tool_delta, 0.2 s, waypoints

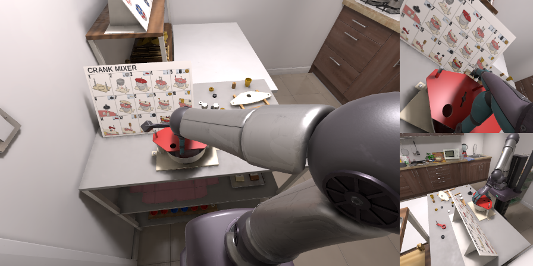R -71 524 401, -3 100 1, -12 -2 99, 96, tips 15 -33 110, 21 126 111, 4 126 112, -12 127 108, -29 119 90. Base. Camera 633, 0 78 62, 100 0 0

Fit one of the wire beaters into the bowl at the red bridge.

R498502482500499500500t499500500i500500500m499500500r500500500l500502498 B500500500
